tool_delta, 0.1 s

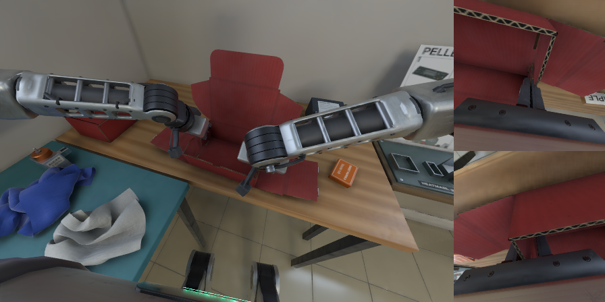R 106 364 279, 20 85 49, -92 0 38, 24. L -83 334 376, 22 83 51, -91 0 41, 2. Base. Head 9 48. Camera 391, 0 74 67, 100 0 0

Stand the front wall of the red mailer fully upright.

R491500512500500500500 L507499511501505501498 B500500500 E501499
